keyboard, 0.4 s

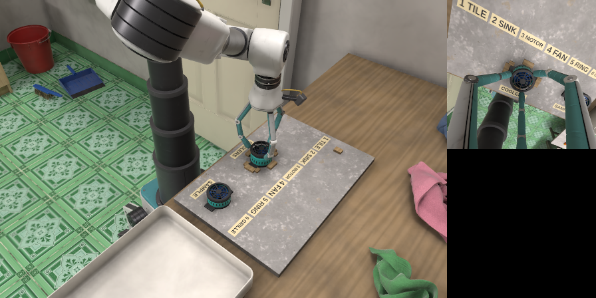R 98 719 767, 0 100 0, -71 0 -71, 57, tips 0 -32 199, 32 18 199, -30 18 199. Base. Camera 782, 0 69 73, 100 1 0

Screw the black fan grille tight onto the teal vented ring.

> d1 f3 w1 x15
